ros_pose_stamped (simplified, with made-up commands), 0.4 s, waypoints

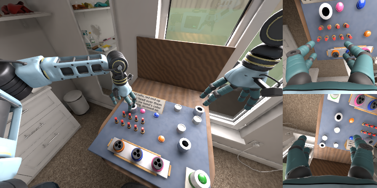R 406 -249 336, 0 0 -100, 0 100 0, 112, tips 19 -66 131, 19 66 131, -19 66 131, -19 -66 131. L 457 141 208, -1 0 -100, -35 -94 0, 71, tips 19 43 131, 19 -45 131, -19 -45 131, -19 45 131. Base. Camera 136 10 595, 71 9 -69, 13 -99 0
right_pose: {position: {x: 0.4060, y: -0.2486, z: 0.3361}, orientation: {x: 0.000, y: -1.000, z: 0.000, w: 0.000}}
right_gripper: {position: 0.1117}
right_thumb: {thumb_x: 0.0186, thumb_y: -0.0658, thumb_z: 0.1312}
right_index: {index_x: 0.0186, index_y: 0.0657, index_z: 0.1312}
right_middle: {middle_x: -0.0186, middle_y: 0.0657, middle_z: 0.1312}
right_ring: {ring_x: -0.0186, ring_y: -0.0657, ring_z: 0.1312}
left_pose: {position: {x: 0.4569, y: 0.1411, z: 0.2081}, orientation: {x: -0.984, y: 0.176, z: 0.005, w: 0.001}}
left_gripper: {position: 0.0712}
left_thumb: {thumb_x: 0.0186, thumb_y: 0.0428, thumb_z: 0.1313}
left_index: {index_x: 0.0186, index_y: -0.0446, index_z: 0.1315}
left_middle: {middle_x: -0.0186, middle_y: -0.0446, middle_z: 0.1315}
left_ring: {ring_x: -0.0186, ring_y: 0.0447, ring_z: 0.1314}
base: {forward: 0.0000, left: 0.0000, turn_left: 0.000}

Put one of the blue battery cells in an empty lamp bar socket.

right_pose: {position: {x: 0.4054, y: -0.2486, z: 0.3362}, orientation: {x: 0.000, y: -1.000, z: 0.000, w: 0.001}}
left_pose: {position: {x: 0.4792, y: 0.1456, z: 0.0928}, orientation: {x: -0.944, y: 0.330, z: 0.001, w: 0.001}}
left_gripper: {position: 0.0377}
left_thumb: {thumb_x: 0.0186, thumb_y: 0.0241, thumb_z: 0.1314}
left_index: {index_x: 0.0186, index_y: -0.0266, index_z: 0.1315}
left_middle: {middle_x: -0.0186, middle_y: -0.0266, middle_z: 0.1315}
left_ring: {ring_x: -0.0186, ring_y: 0.0266, ring_z: 0.1315}
base: {forward: -0.0002, left: 0.0001, turn_left: 0.000}
